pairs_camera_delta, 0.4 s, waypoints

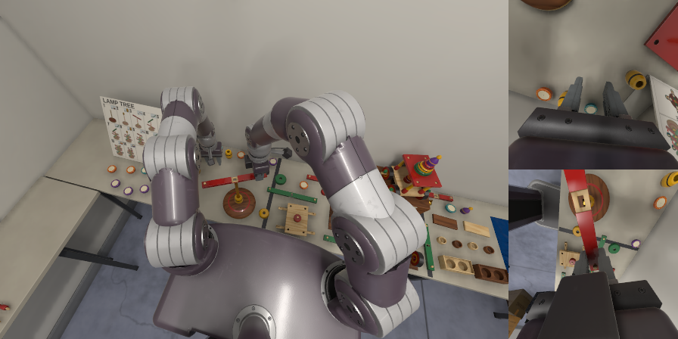R 15 17 759, 0 50 87, -20 -85 49, 21. L -186 -36 986, 0 50 86, -100 1 -1, 40. Base. Camera 916, 0 -50 -86

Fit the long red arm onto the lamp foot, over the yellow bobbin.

R: position x=+3 y=+45 z=+81 rotation rx=+0.1 ry=+0.1 rz=+0.1 grip=-9 | L: position x=+0 y=+0 z=+0 | base forward=+0 left=+0 turn_left=+0.0
